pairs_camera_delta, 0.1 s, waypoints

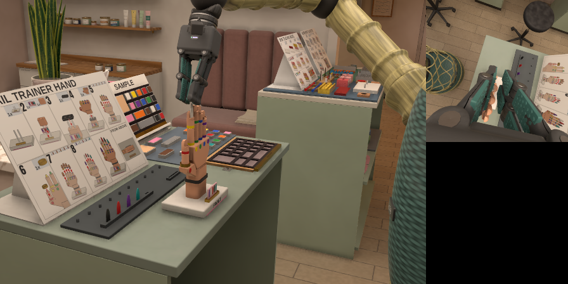R -51 -103 997, -18 98 -10, -92 -13 37, 13. Camera 481, 2 -95 -30

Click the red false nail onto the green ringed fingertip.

position x=-6 y=-9 z=-6 rotation rx=+0.1 ry=-0.8 rz=-0.3 grip=+3
